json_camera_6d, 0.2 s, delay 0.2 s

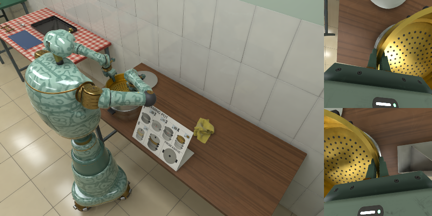R -176 -97 1805, 12 55 83, 79 46 -42, 9. L -375 -217 1927, 16 58 80, 78 43 -46, 9. Base. Camera 1462, -1 -69 -72
{"right": {"position": [-0.176, -0.097, 1.805], "rotation": [0.608, -0.698, 0.378, 0.785, 0.457, -0.418], "gripper": 0.009}, "left": {"position": [-0.375, -0.217, 1.927], "rotation": [0.609, -0.696, 0.380, 0.777, 0.428, -0.462], "gripper": 0.009}, "base": [0.000, 0.000, 0.000]}

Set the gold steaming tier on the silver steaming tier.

{"right": {"position": [-0.175, -0.097, 1.806], "rotation": [0.622, -0.690, 0.369, 0.772, 0.463, -0.435], "gripper": 0.000}, "left": {"position": [-0.375, -0.215, 1.928], "rotation": [0.620, -0.690, 0.373, 0.769, 0.442, -0.462], "gripper": 0.000}, "base": [0.000, 0.000, 0.000]}
